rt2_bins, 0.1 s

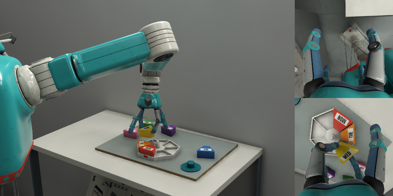R 270 -566 79, -19 8 -98, 81 58 -11, 38, tips 0 -25 123, 80 0 120, 0 26 123, -80 0 120. L 351 -52 282, 0 0 -100, 0 -100 0, 126, tips 0 73 123, 73 0 123, 0 -73 123, -73 0 123. Base. Camera -1050 -451 621, 95 -8 -31, -9 -100 -3

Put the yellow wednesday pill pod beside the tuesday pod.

0 128 128 127 129 127 128 207 128 128 128 128 128 128 128 128 128 128 128 128 128 128 128 128 128 128 0 128 128 128 128 128 128 128 128 128 128 128 128 128 128 128
